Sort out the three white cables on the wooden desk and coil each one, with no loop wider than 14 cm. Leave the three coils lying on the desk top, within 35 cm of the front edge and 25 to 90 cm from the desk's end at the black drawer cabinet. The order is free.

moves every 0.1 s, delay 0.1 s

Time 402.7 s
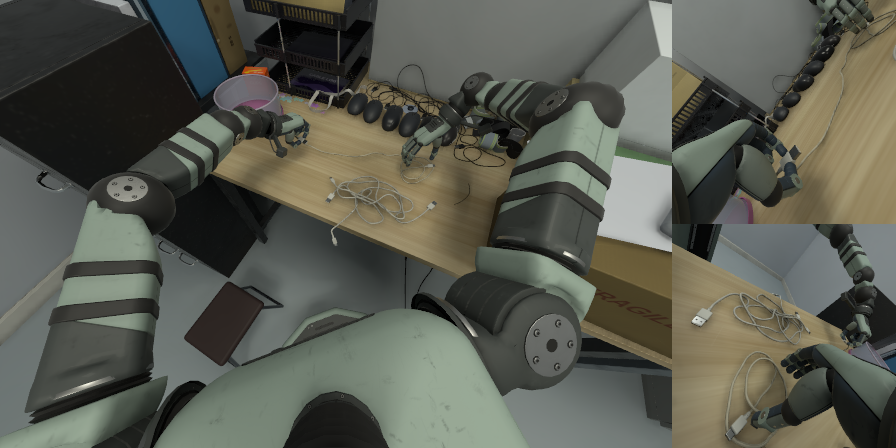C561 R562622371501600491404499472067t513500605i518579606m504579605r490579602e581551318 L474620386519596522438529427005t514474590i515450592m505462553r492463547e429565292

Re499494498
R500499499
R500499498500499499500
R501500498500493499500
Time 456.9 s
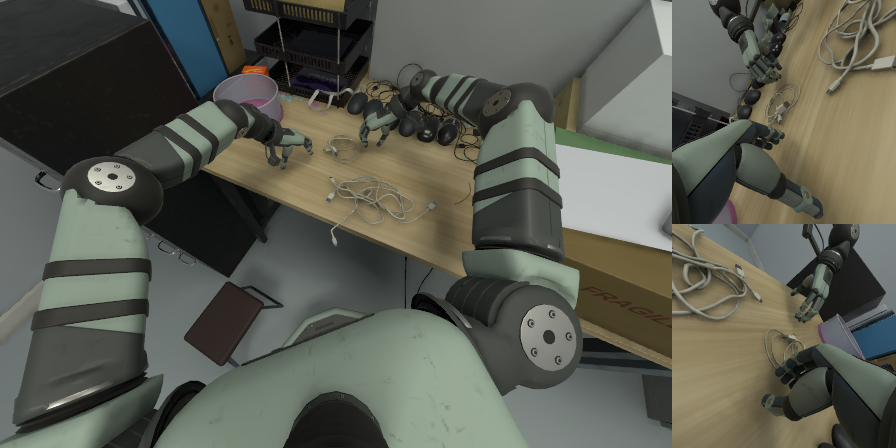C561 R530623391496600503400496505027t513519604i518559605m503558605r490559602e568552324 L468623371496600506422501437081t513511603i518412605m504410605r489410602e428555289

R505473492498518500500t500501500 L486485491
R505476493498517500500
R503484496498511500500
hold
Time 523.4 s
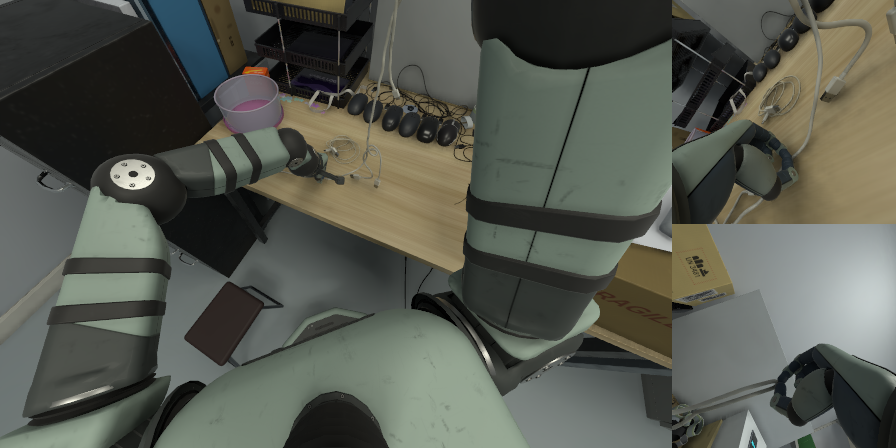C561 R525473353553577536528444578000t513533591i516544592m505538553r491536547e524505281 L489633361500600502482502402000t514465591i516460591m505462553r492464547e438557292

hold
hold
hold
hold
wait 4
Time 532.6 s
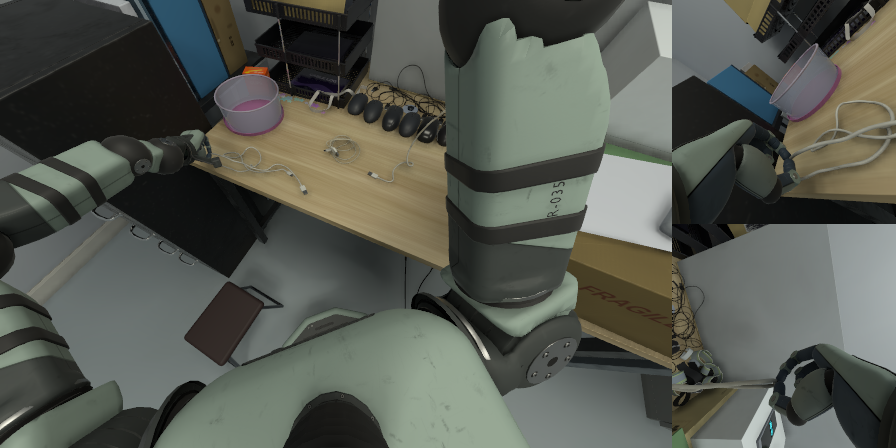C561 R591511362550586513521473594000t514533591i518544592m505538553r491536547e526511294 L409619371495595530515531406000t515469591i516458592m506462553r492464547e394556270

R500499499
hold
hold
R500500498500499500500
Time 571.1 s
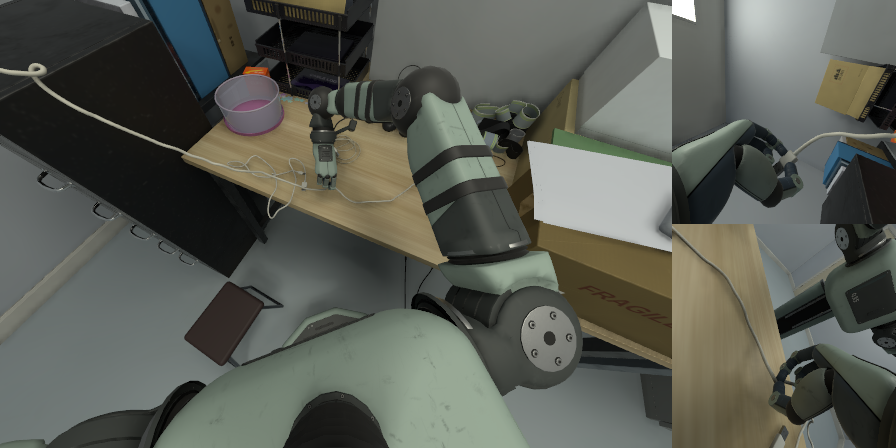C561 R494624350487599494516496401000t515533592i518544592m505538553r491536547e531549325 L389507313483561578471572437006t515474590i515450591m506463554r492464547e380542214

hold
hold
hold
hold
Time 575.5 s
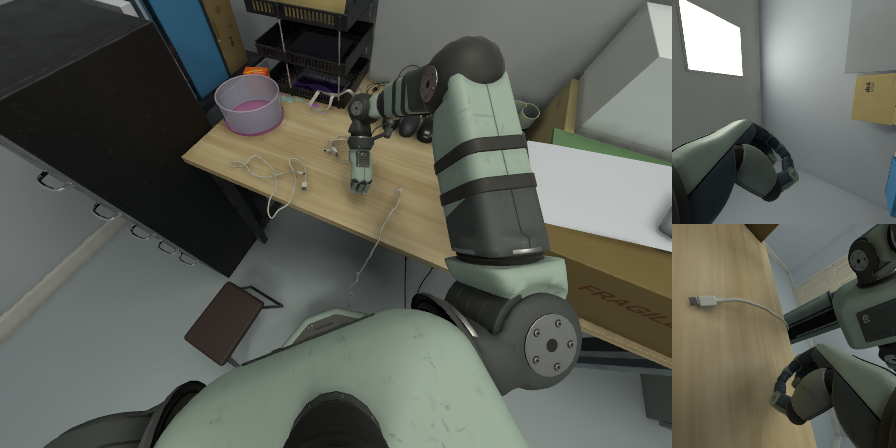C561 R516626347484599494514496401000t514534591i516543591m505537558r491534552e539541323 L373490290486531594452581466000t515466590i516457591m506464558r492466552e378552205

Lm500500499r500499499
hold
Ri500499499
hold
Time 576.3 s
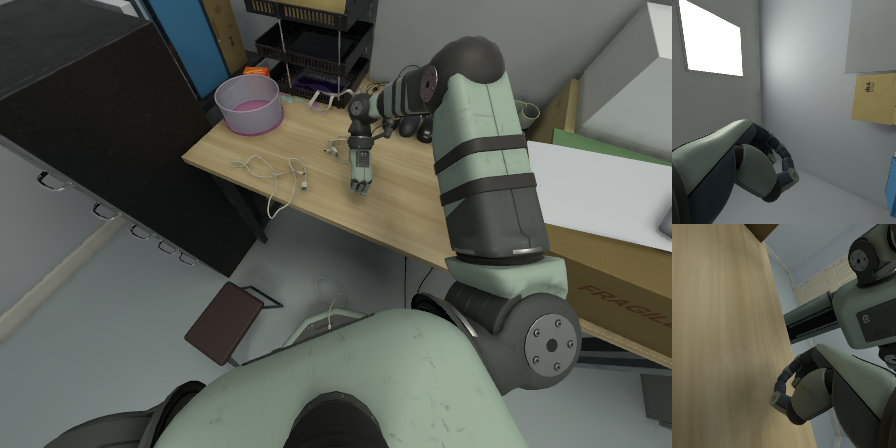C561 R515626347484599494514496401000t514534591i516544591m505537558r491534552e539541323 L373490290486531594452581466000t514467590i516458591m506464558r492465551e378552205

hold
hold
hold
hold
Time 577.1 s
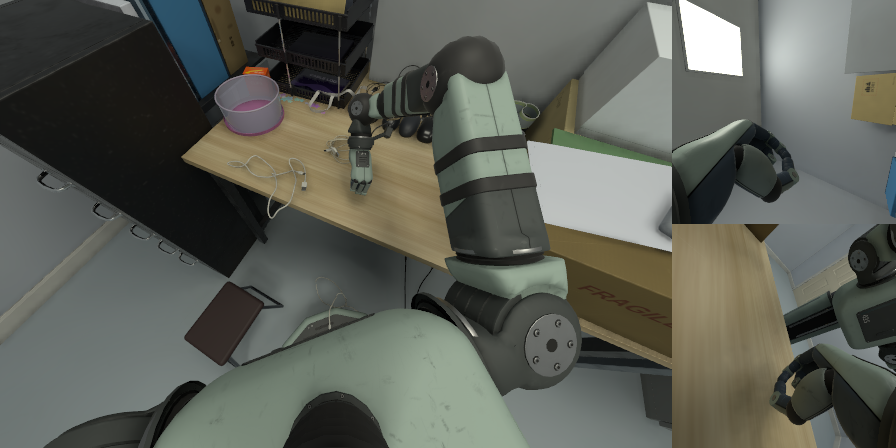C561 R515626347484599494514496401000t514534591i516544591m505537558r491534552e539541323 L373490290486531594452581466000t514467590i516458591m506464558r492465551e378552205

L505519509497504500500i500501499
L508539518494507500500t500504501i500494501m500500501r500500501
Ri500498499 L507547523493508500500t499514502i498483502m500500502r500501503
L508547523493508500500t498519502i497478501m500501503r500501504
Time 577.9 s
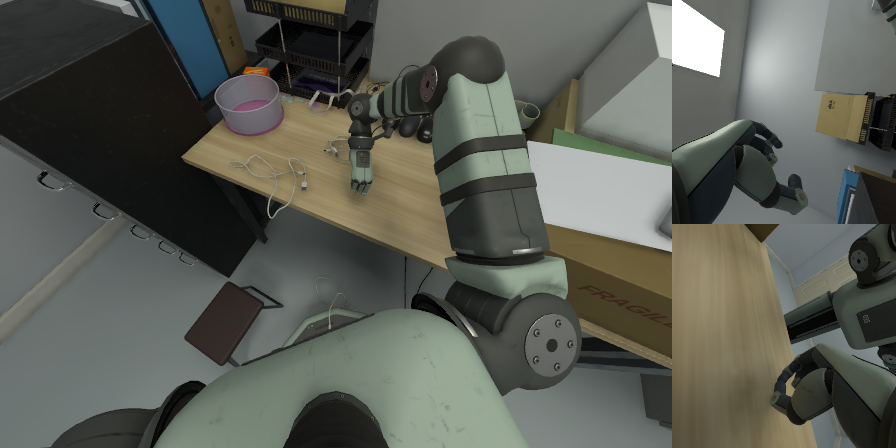C561 R516626347484599494514496401000t514534591i516543591m505537558r491534552e539541323 L378523305504546589445575463027t512488591i513433591m505464562r492466555e376562203

L509547522493508500500
L511547521493509500500
L513546519493508501500
L515547516492507501500
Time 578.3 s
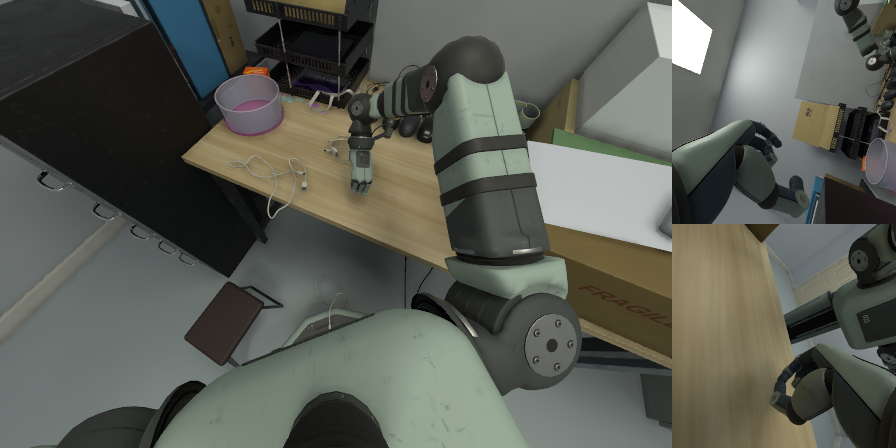C561 R516626347484599494514496401000t514534591i516543591m505537558r491534552e539540323 L383546316516556581440571463029t513490591i513432591m505464562r492466555e376563206

L519546511492506501500
L522546508492506501500
L524547506492506502500
L525547505492506502500
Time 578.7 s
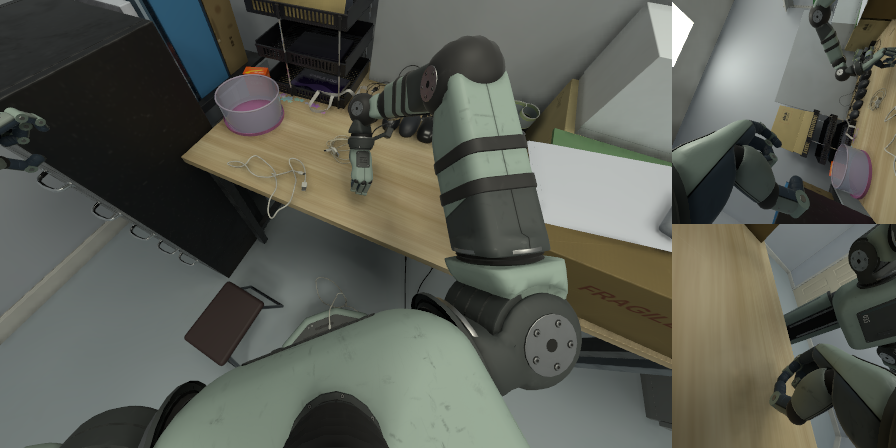C561 R516626347484599494514496401000t514534591i516543591m505537558r491534552e539540323 L390564319521565573436566460029t513490591i513432591m505464562r492466555e375564207

L525547505491506502500
L525547505491505502500
L525547505492505502500
L526547505492506502500
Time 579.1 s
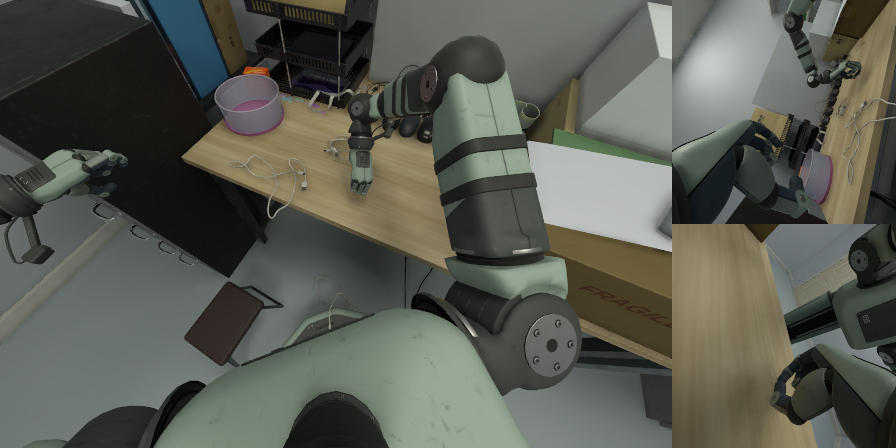C561 R516626347484599494514496401000t514534591i516543591m505537558r491534552e539540323 L402588321525575561430558458029t513490591i513432591m505464562r492466555e374565212

L525547505491506502500e498503523
L525547504491505502500e499504524
Ri500499499 L526547503492505502500
L528545501492505503500
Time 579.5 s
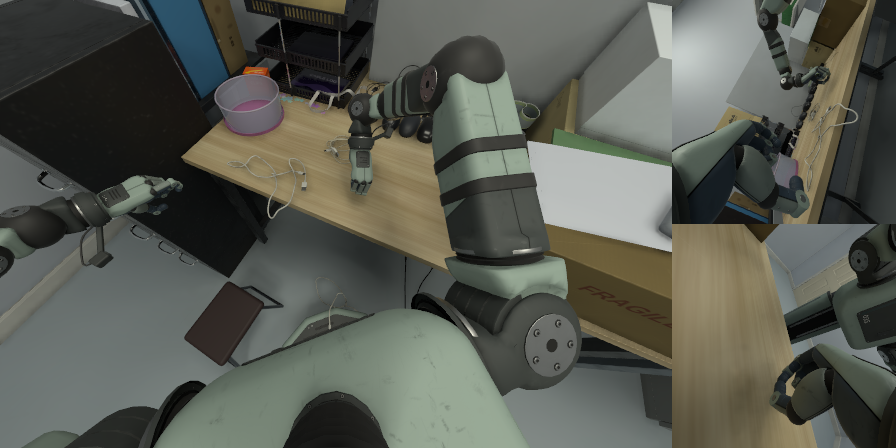C561 R516626347484599494514496401000t514534591i516543591m505537558r491534552e539540323 L412606323528582550426552457029t513490591i513432591m505464562r492466555e374566219

L530544497492504504500
L532543494492504504500
L533542492492503504500
L533541491492503504500
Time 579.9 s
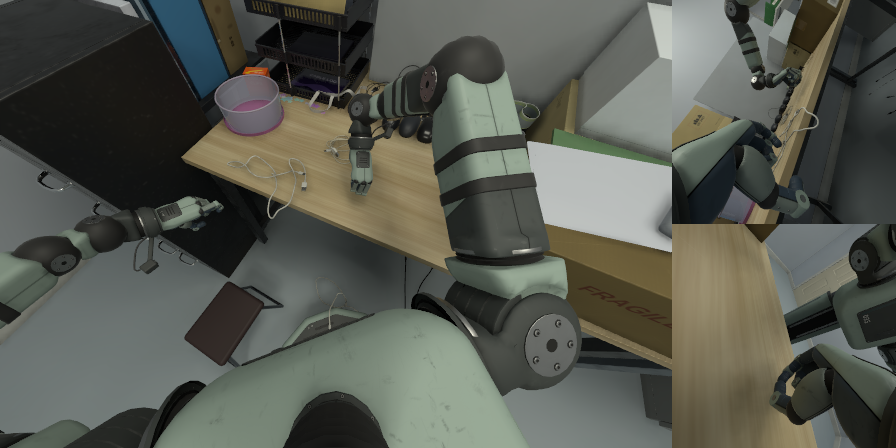C561 R516626347484599494514496401000t514534591i516544591m505537558r491534552e538540323 L424626321526589538421542456029t513490591i513432591m505464562r492466555e374567229

L534541491492503505500
L534541491492503505500
L534541490492503504500
L533542488492503505500e511516531
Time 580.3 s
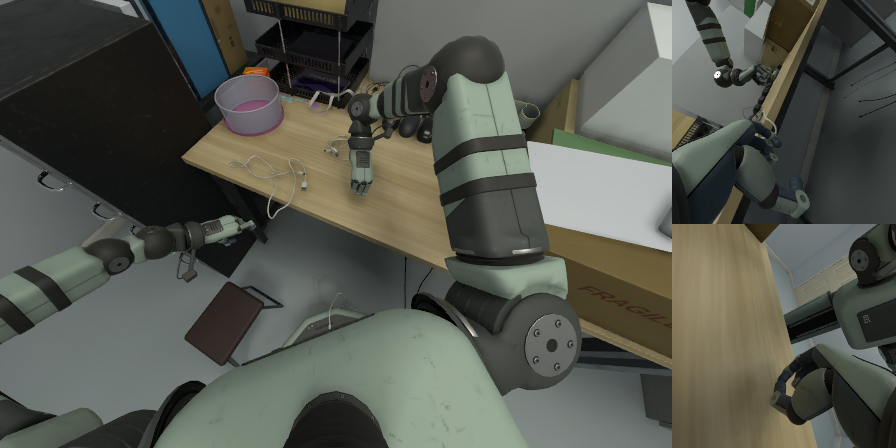C561 R516626347484599494514496401000t514534591i516544591m505537558r491534552e538540323 L440646316521595524416531455029t513490591i513432591m505464562r492466555e377571244

L533541487492503506500e513517531
L533539485491503508500e516515533
L532539482491503510500e519514534
Ri500498500 L533538479490503512500e523513536
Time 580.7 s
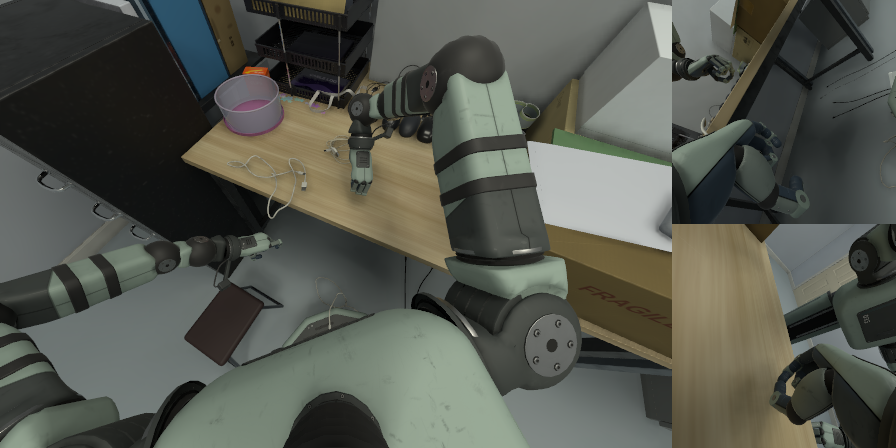C561 R516626347484599494514496401000t514534591i516544591m505537558r491534552e538540323 L453664309511599511411515456029t513490591i513432591m505464562r492466555e384577257

L533538477490503513500e528516537
L530535479491503512500
L518522486494502507500
L506507495
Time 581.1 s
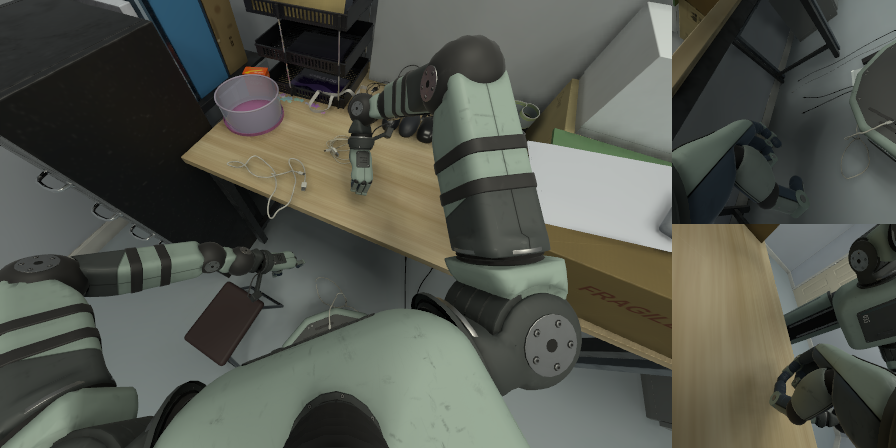C561 R516626347484598494514496401000t514534591i516544592m505537558r491534552e538540322 L464678300496600498409495459029t513490591i513432591m505464562r492466555e394583270

hold
hold
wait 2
L499500500
R500499499
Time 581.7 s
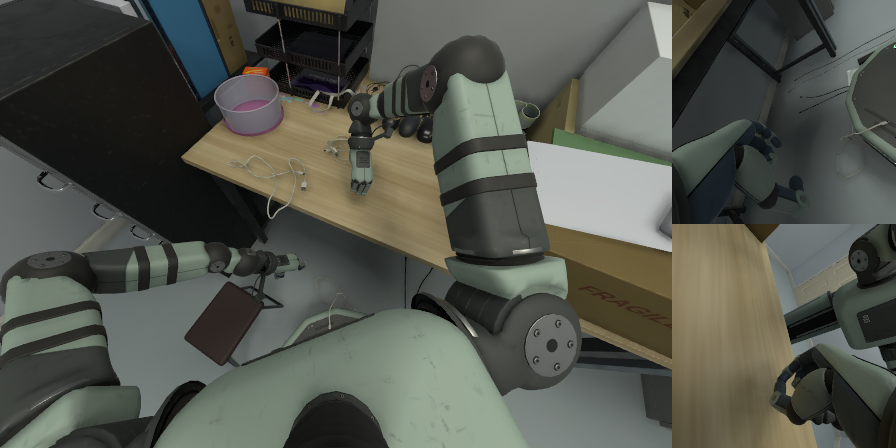C561 R516626347484598494514496401000t514534591i516544592m505537558r491534552e538540323 L464678300495600498409495459029t513490591i513432591m505464562r492466555e394583270

hold
hold
R502489500503506497500 L509508492500505499500t500498500i500502500
R504479501505512494500 L519518484501509498500t501495500i501505500
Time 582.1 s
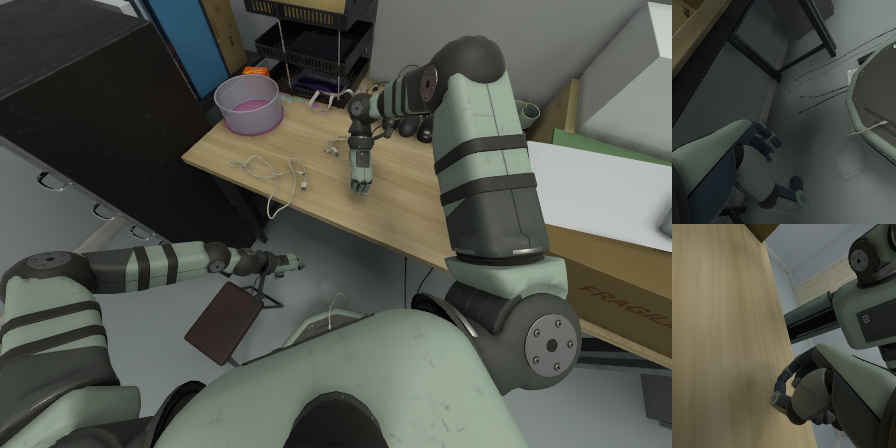C561 R516625347485599496510497401000t514534591i516544592m505537558r491534552e538538321 L465679299496600498408495462029t513489591i513432591m505464562r492466555e395584270

R504474502506515492500 L524522479501510498500t501491500i501508500
R504474502506515492500 L523522479501510498500t501495500i501505500
R504474502506515492500 L523522480501511498500i500505500
R504474502506515492500 L523522481501511498500i500504500e516523504
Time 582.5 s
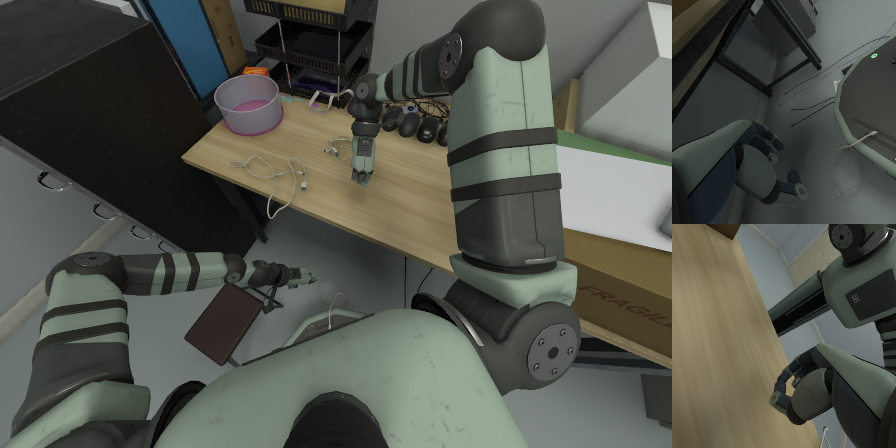C561 R518614349497600507488506401000t514534591i516543592m505537558r491534552e540528316 L475689291499600499403499477019t514483591i514439591m505464562r492466555e401593274

R503474503506515492500 L523521480500511498500
R503474503506515492500 L523521480500510498500t500498500
R504474502506515492500 L523522480501510498500t500499500
R504474502506514492500 L521520481501510498500t500497499i501503499m500500499r500500499
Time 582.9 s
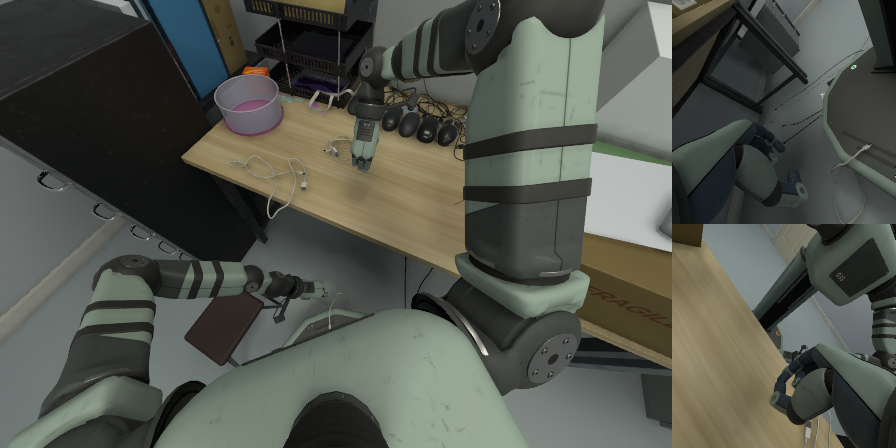C561 R520603350511598515468518407000t514534591i516543592m505537558r491534552e540520309 L485698283502600500400502492016t514482591i514442591m505464562r492466555e409602275

R505472503506514492500 L513512488500506498500t500499500i500500501m501500500r500500501
R506470504505515492500 L505504496500502499500t500499500i500501500r500500501
R507467505505516492500 Lt500499500i499499500m500500501r500500501
R509466505505516493500 Li500499500
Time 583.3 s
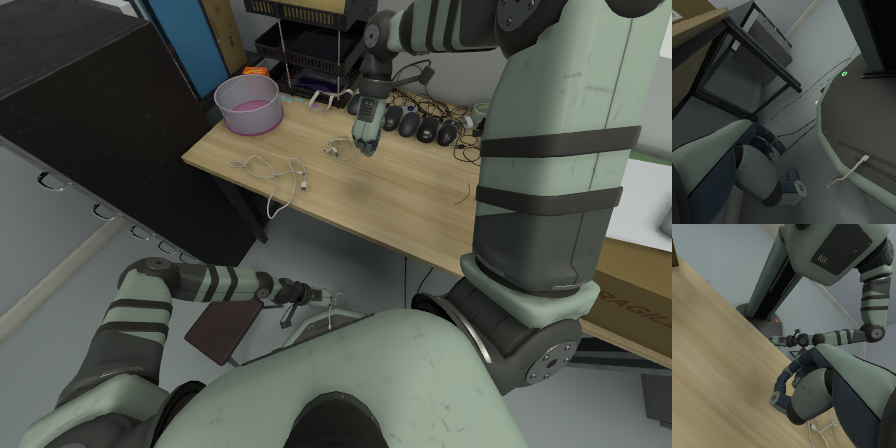C561 R523590353526595518451529418000t514534591i516543592m505537558r491534552e542513303 L488702280504600500400504498014t514480590i514443591m506464562r492466556e413605276

R510464506506515494500
R511463506505515494500
R510463506505516493500
R510463506505516493500
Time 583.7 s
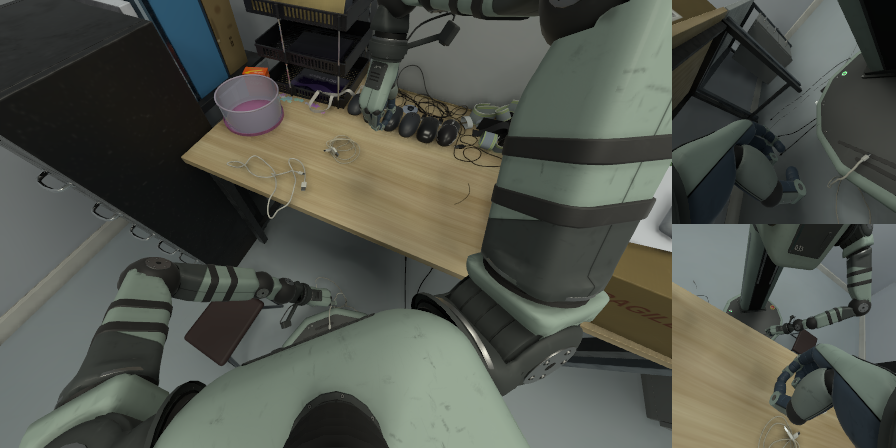C561 R528574355539590518436540434000t514534591i516543592m505537558r491534552e545509298 L488702280503600500400503498014t514479590i514442592m505464563r492466556e412605276

R510464506505516493500
R510466506505515494500
R506478503503509496500
hold
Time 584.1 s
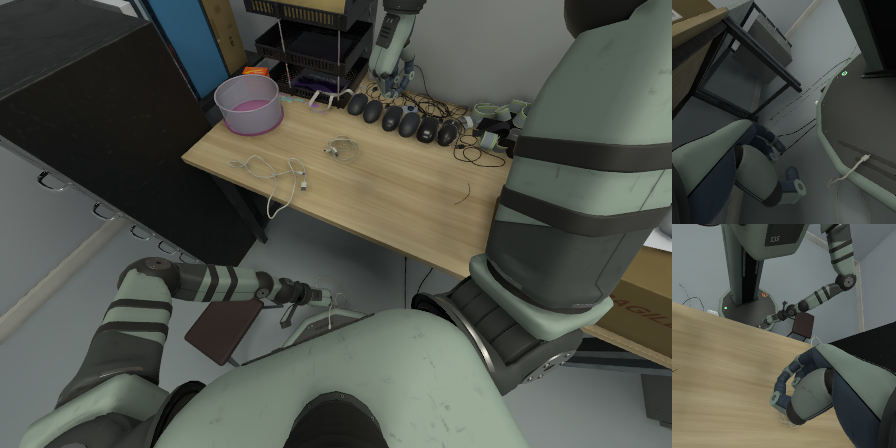C561 R532561358549586514428549451000t514534591i516543592m505537558r491534552e545508295 L488702280503600500400503498014t514479590i514442592m505464563r492466556e412605276

R500499499
hold
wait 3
R499499499
hold
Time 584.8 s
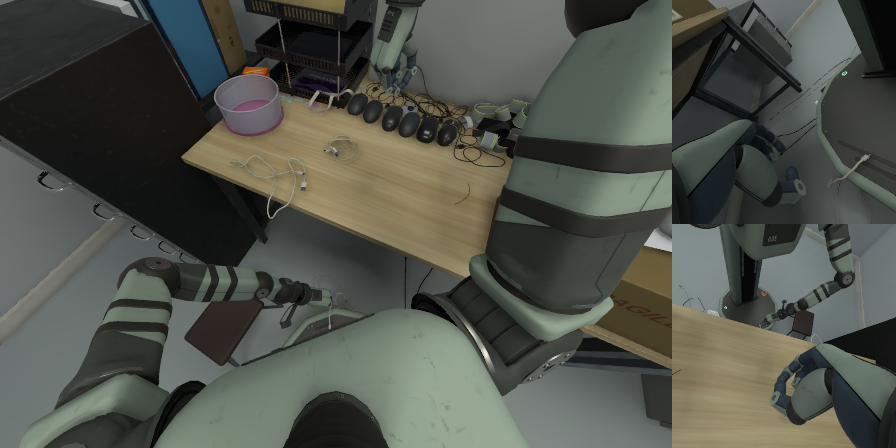C561 R532561358549586514428549451000t514534591i516543592m505537558r491534552e545508295 L488702280503600500400503498014t514479590i514442592m505464563r492466556e412605276

hold
hold
R500501498 L500501499
R500506498e499506500 L500506499e499508498
R500512499e499514501 L500512499e499515498
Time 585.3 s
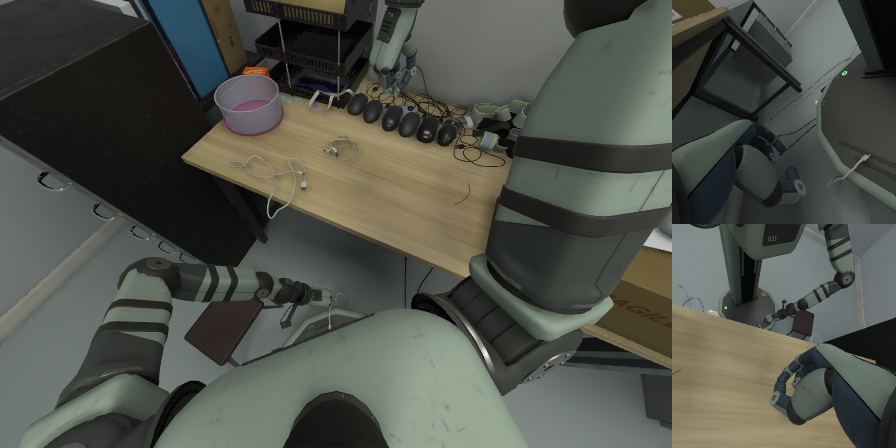C561 R532561358549586514428549451000t514534591i516543592m505537558r491534552e545508295 L488702280503600500400503498014t514479590i514442592m505464563r492466556e412605276

R500518499e499520502 L500518499e499519500
R500523499e499522502 L500523500e502522500
R500525499e499522502 L500525500e502524500
R500524498e499522502 L500524499e502523500
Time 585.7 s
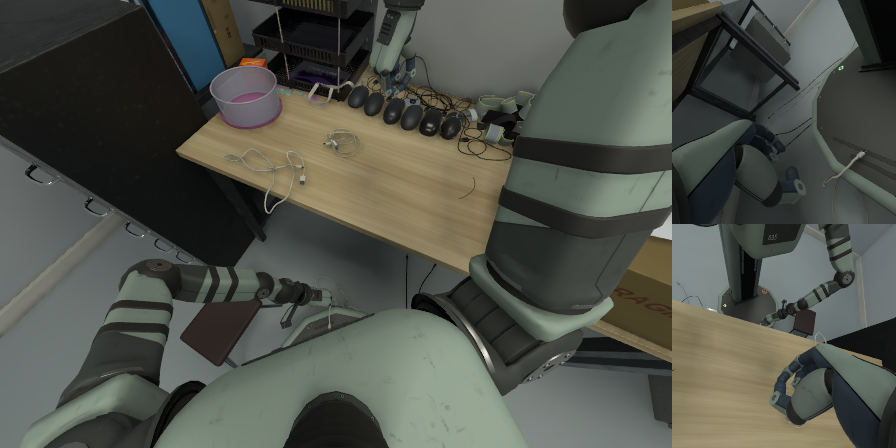C561 R532562358549586514428549451000t514534591i516543592m505537558r491534552e544506295 L488703280503600500400503498014t514479590i514442592m505464563r492466556e413605275

R500520498e500522502 L500520499e500521500
R500518499e500522502 L500519499e499520500
R500519499e500522502 L500519500e500520500
R500520499e499522502 L500520500e500520500
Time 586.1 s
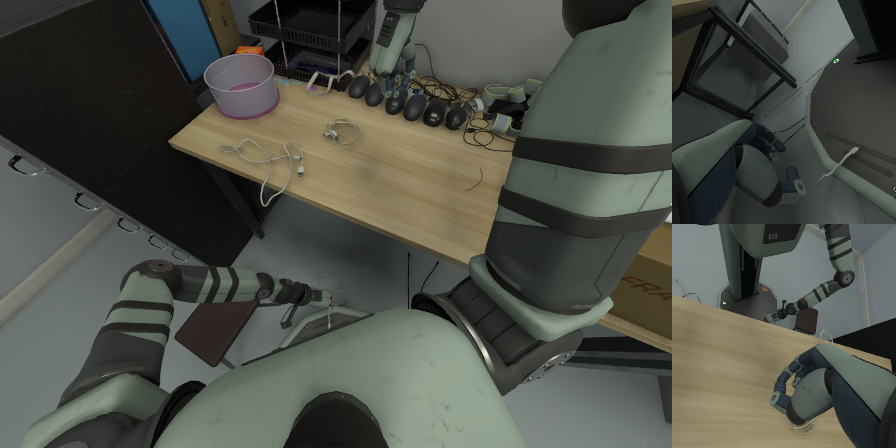C561 R532562358549586514429549451000t514534591i516543592m505537558r491534552e544508295 L488703280503600500400503498014t514479590i514442592m505464563r492466556e413606275

R500520499e500522502 L500520500e500520500
R499519499e500522502 L500519499e500520500
R500519499e500522502 L500520499e500520500
R500520498e500522501 L499521500e500521500
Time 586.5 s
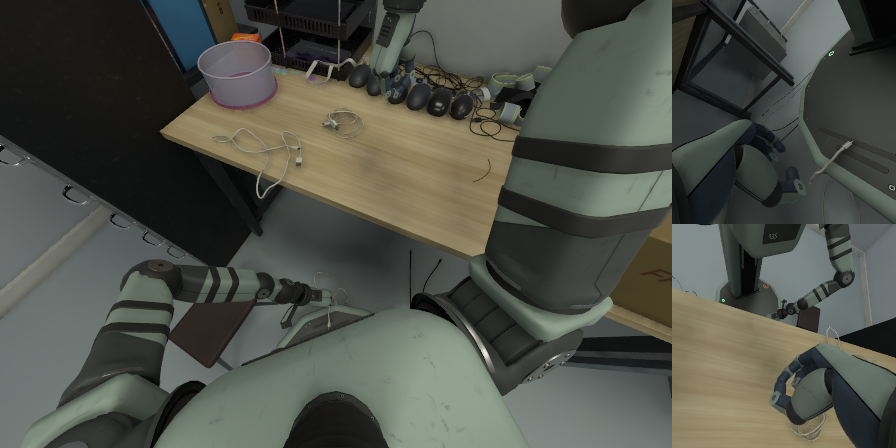C561 R532562358549586514428549451000t514534591i516543592m505537558r491534552e544507295 L488703280504600500400503498014t514479590i514442592m505464563r492466556e413605275

R500520498e500522501 L500521500e500521500
R500519499e500522502 L500519499e500520500
R500514499e500521502 L500514499e498517501
R500508499e501516502 L500508500e498511501
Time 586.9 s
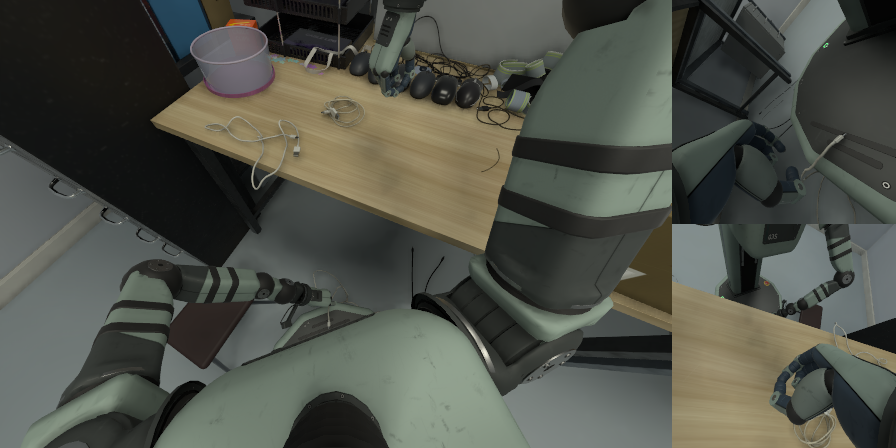C561 R532562358549586514429549451000t514534591i516543592m505537558r491534552e544508295 L488702280504600500400504498014t514479590i514442592m505464563r492466556e412606275

R500502499
hold
hold
hold
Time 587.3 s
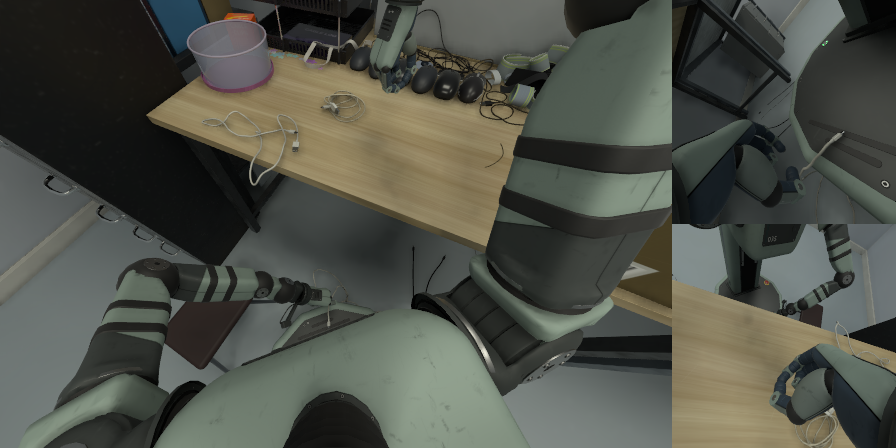C561 R532561358549586514428549451000t514534591i516543592m505537558r491534552e545508295 L488701280503600500400503498014t514479590i514442592m505464563r492466556e412605276

hold
L503507493
L507514487500499500500
L508517485500498500500
L508516486500498500500
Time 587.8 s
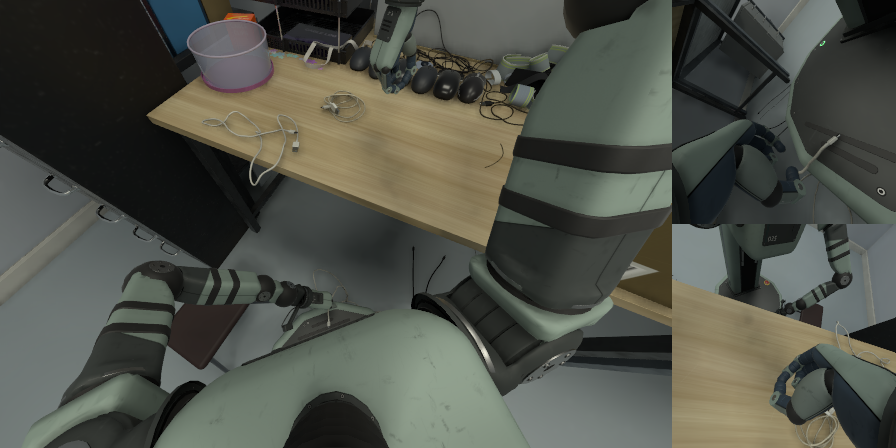C561 R532561358549586514428549451000t514534591i516543592m505537558r491534552e545508295 L490704278503600500400503497014t514479590i514442592m505464563r492466556e414608275

L507516488
L506515490501499500500
L504514492
L502512494
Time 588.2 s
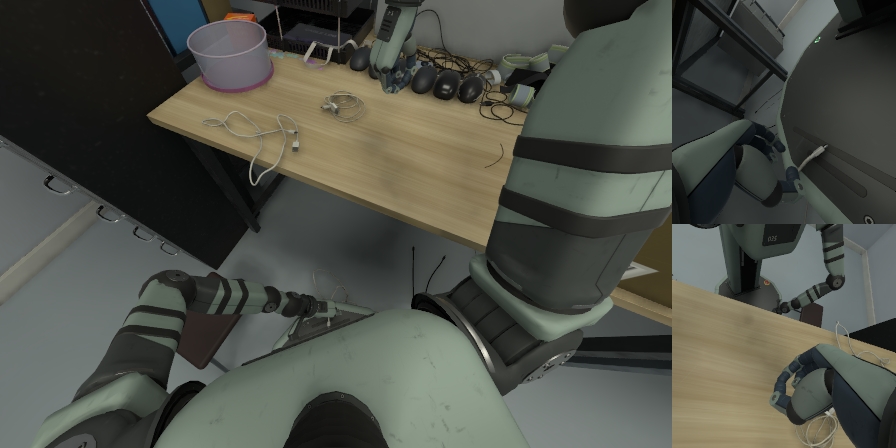C561 R532561358549586514428549451000t514534591i516543592m505537558r491534552e545508295 L493711273503600500400503495014t514479590i514442592m505464563r492466556e417614272

L501507497
hold
L500500500
hold
L500500500
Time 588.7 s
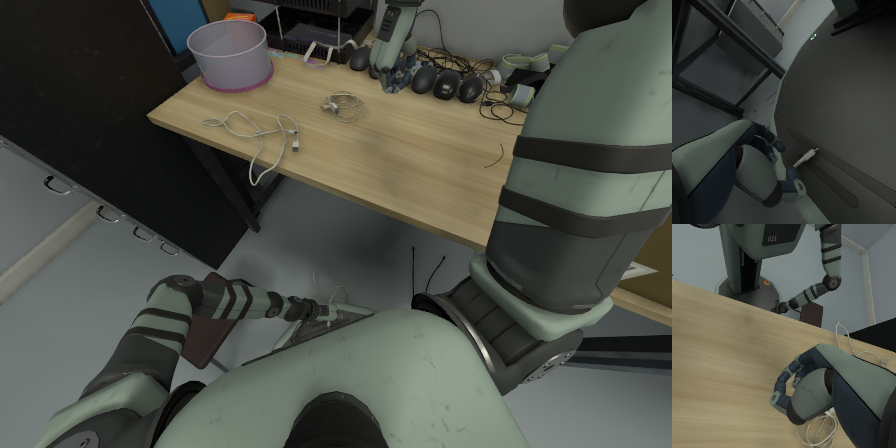C561 R532561358549586514428549451000t514534591i516543592m505537558r491534552e545508295 L494715271504600500400504494014t514479590i514442592m505464563r492466556e419617271

L500504500
L500509501
L500510500
L500509500
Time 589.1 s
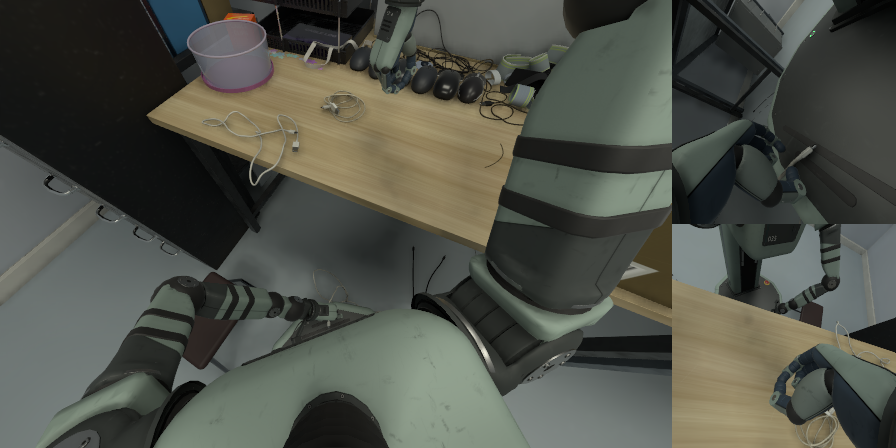C561 R532561358549586514428549451000t514534591i516543592m505537558r491534552e545508295 L494718272503600500400503494014t514479590i514442592m505464563r492466556e420618270

Rt500501499 L500507500
L500506500
L500504500
hold
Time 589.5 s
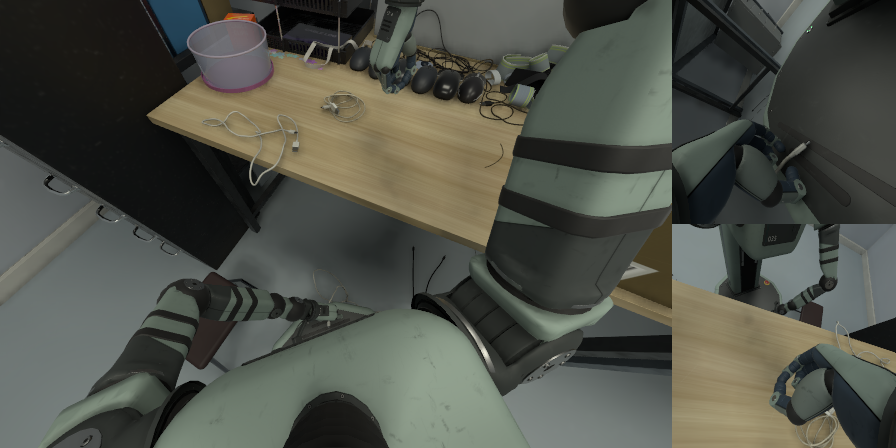C561 R532561358549586514428549451000t514534591i516543592m505537558r491534552e545508295 L494721272504600500400504495014t514479590i514442592m505464563r492466556e422620270

hold
Lt500499500i500502500
L500498500t500495500i500505500
Rt500502499 Le497501498
Rt500503499 Li501505500
Rt501503499 L500500499i501505500
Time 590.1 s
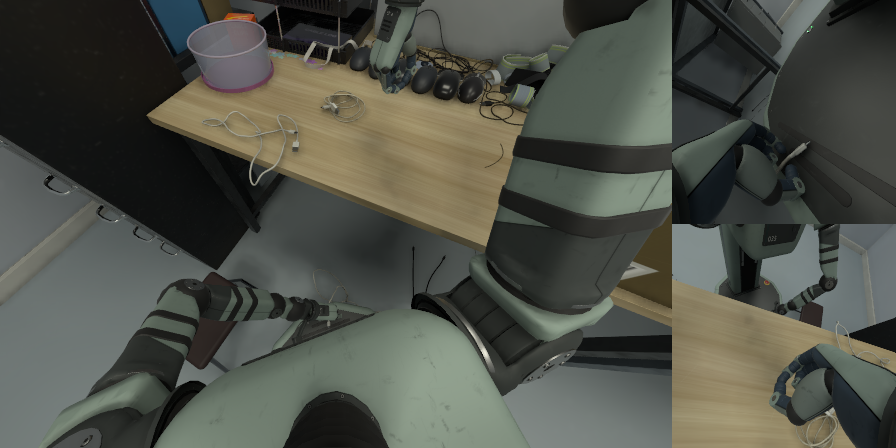C561 R532561358549586514428549451000t514534591i516543592m505537558r491534552e545508295 L494720272503600501400503495009t514476590i515446592m505464563r492466556e421620269

Lt501499500i501505500
Lt500498500i500505500
Lt500497500i500505500
Lt500497500i500505500
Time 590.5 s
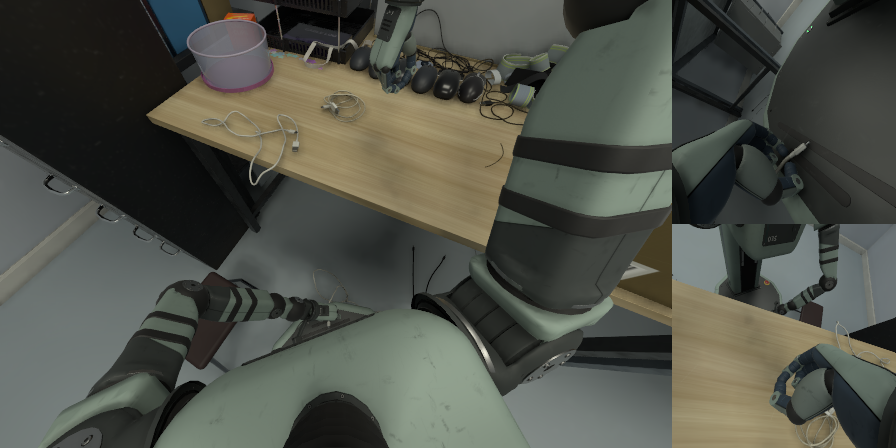C561 R532561358549586514428549451000t514534591i516543592m505537558r491534552e545508295 L494720272504600500400504494003t514473590i515452592m505464563r492466556e421620269

Rt500502499 Lt500497500i501505499
Lt500496500
Lt500496500i501505499
Lt500496500
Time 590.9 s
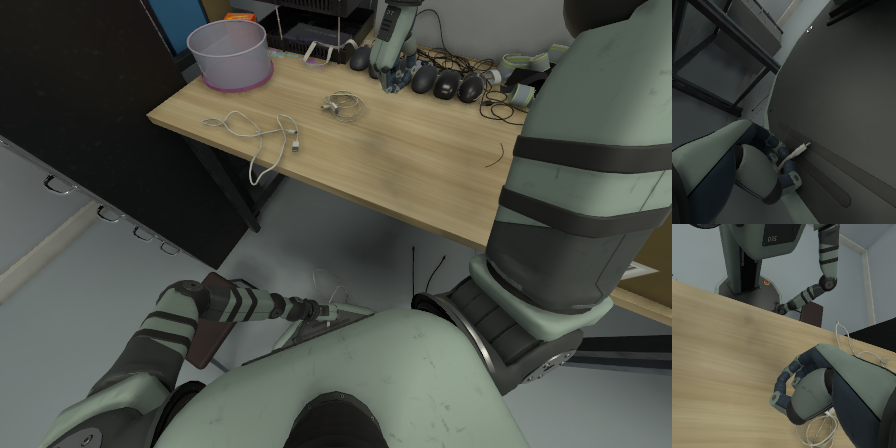C561 R532561358549586514428549451000t514534591i516543592m505537558r491534552e545508295 L494720272504600500400504494000t515470591i516455592m505464562r492466556e421620269

Lt500495500i501505498
Rt501501499 Lt501496498i501505497r500500499
Lt501490494i502510493m500500498r500500497
Lt502485490i503515488m500500497
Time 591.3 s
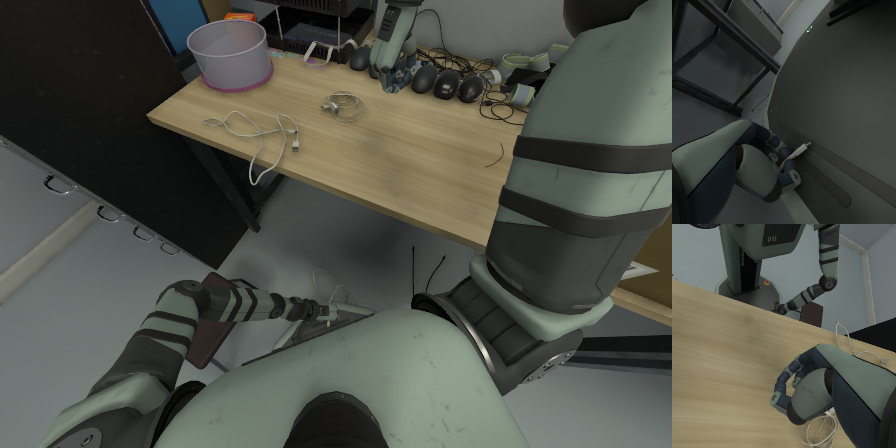C561 R532561358549586514428549451000t514534591i516543592m505537558r491534552e545508295 L494720272504600500400504495000t515470591i517456593m505464563r492466555e421620269

Rt500502499 Lt502484490
Lm500500497r500500498
Lm500500497r500500498
Lt502487493i503513492r500500498
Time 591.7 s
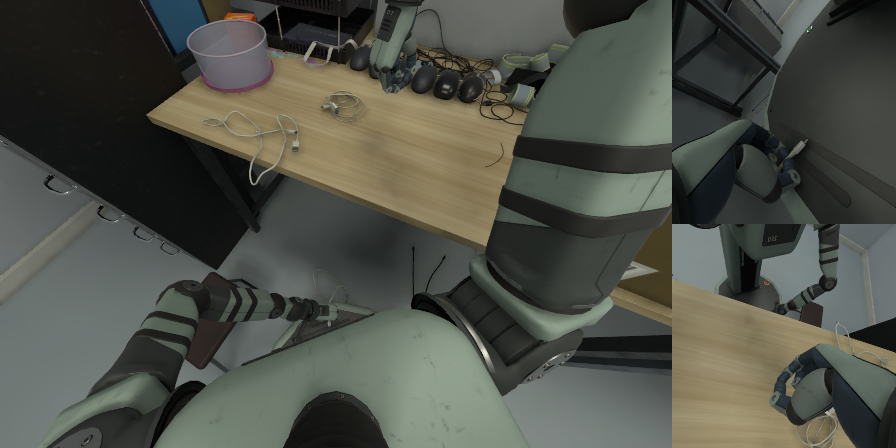C561 R532561358549586514428549451000t514534591i516543592m505537558r491534552e545508295 L494720272504600500400504495000t515469590i516456592m505464559r492466552e421620269

Lt501491496i502509495m500500497r500500498
Lt501493497i502508496r500500498
Lm500500497r500500498
Lt501492496r500500498
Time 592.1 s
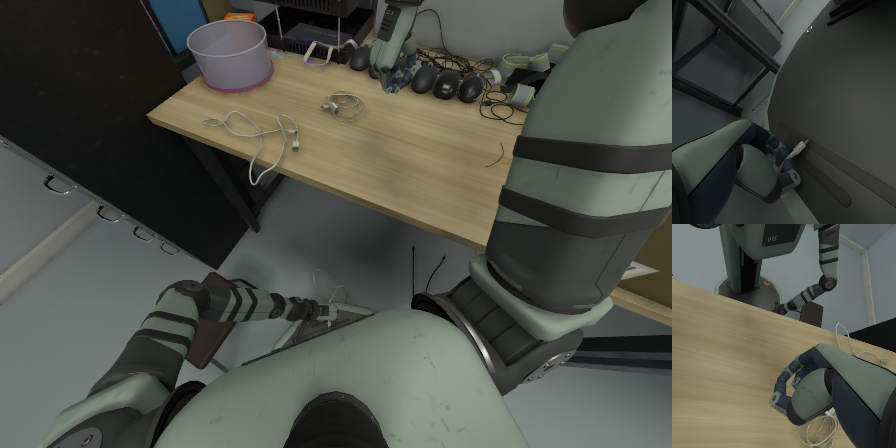C561 R532561358549586514428549451000t514534590i516543592m505537558r491534552e545508295 L494720272504600500400504494000t515469591i516456592m505463556r492466550e421620269

Li502508495m500500498r500499498
Lm500499498
Lt501491496
Li502509494r500499499
Lt501491495
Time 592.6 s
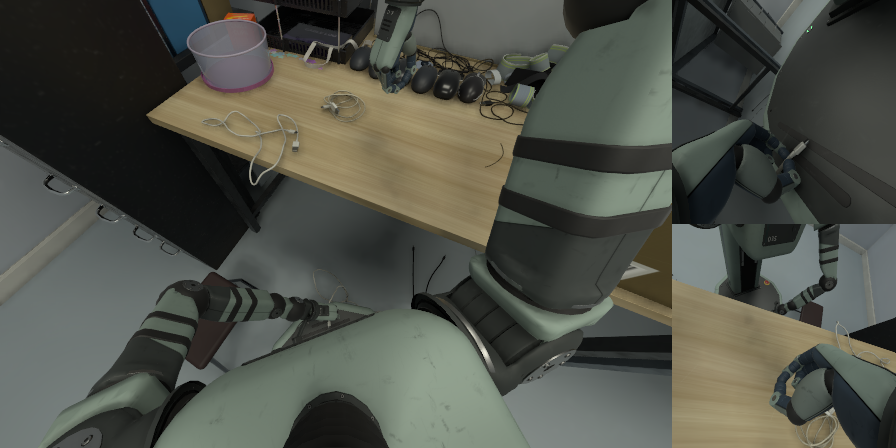C561 R532561358549586514428549451000t514534590i516543592m505537558r491534552e545508295 L494720272504600500400504494000t515469591i516456592m505463553r492465548e421620269

L500499500499499500500t501490495i502510494
L499491504494497497500
L497482508488495494500r500499500
L497478511485494493500i502510493
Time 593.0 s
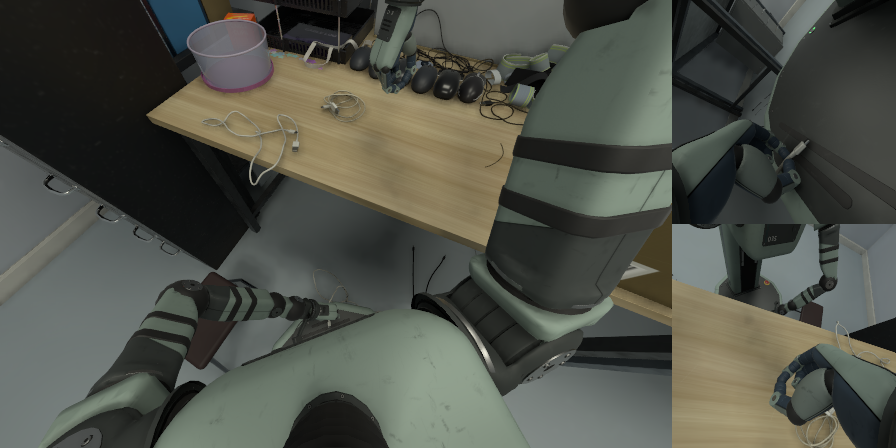C561 R532561358549586514428549451000t514534590i516543592m505537558r491534552e545508295 L493718273506600495401506491000t515469591i516456592m505462553r492464547e419618270

L497477511484493492500t501489494i502511493
L497476511484493492500
L496474512485493493500
L496469512486494493500
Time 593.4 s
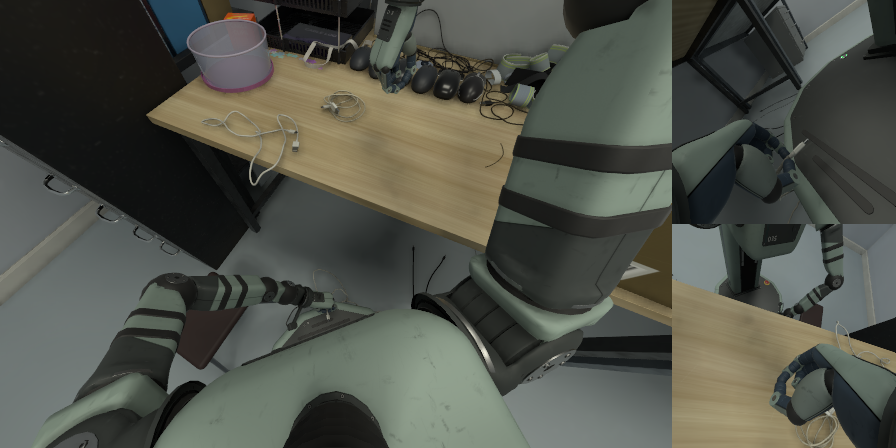C561 R532561358549586514428549451000t514534590i516543592m505537558r491534552e545508295 L493707277519594473403513479000t515469591i516456592m505463553r492463547e415613272

L495464512488495493500t501488494i502512492
L494459512489495494500e483483501
L494457512489496494500e483483499
L494457512489496494500t501488493
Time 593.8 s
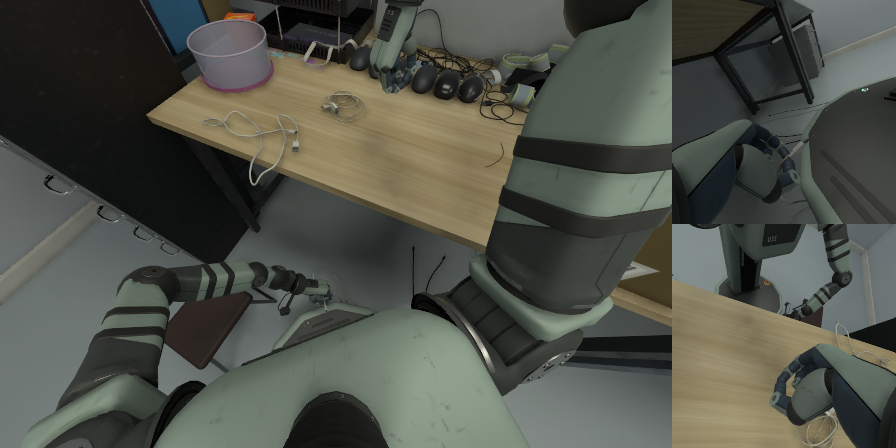C561 R532561358549586514428549451000t514534590i516543592m505537558r491534552e545508295 L491691282530586459407517469000t515469591i517456592m505463553r492463547e408605272

L494456512488496494500t502487493i502513491
L494456512488496493500t501491495i501510494
L494456511489496493500t501493496i501508495
L494454509489497494500t501491495i501509494
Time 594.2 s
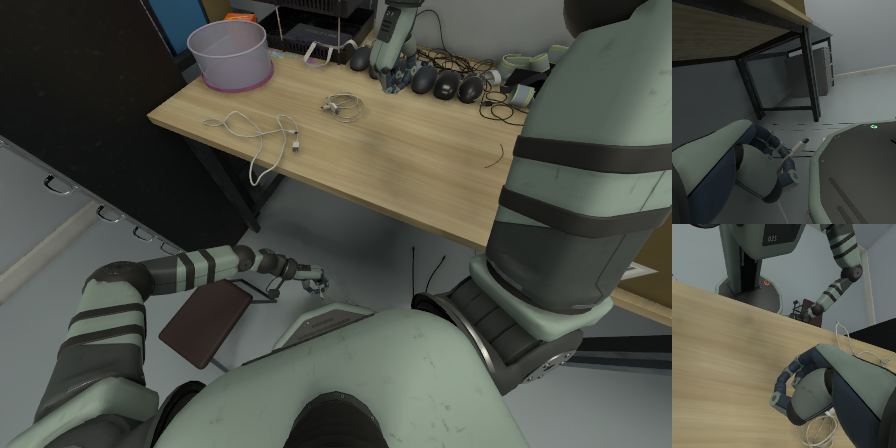C561 R532561358549586514428549451000t514534590i516543592m505537558r491534552e545508295 L488673287540575447410520460000t515469591i516456592m505463553r492463547e402598272

L494451507488497495500t501490495i501510494
L494450506487498495500t501489495i502511493e488485496
L495449505487499495500t501488494i501512492e488487493
L495448504488499495500t502486493i502513491
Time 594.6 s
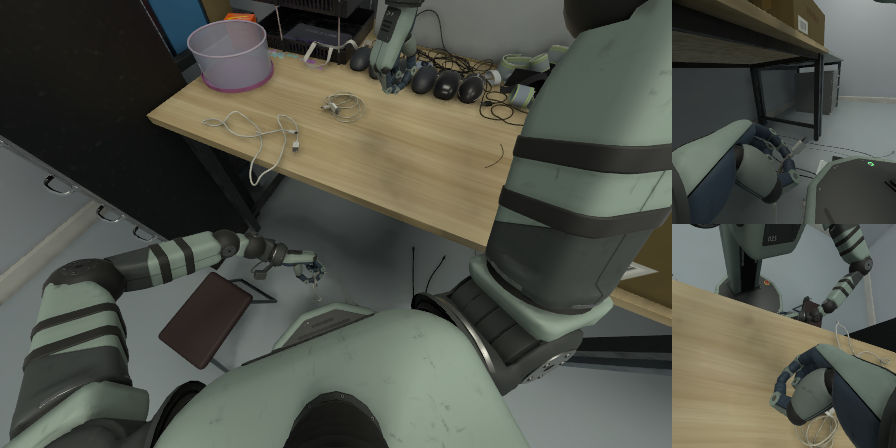C561 R532561358549586514429549451000t514534590i516543592m505537558r491534552e545508295 L486651290547561436413519454000t515469591i517456592m505463553r492463547e396590270

L495448504488499495500t502485492i503514490
L495448504487499495500t502485491i503515489
L495449504487499495500
L496449504488498496500
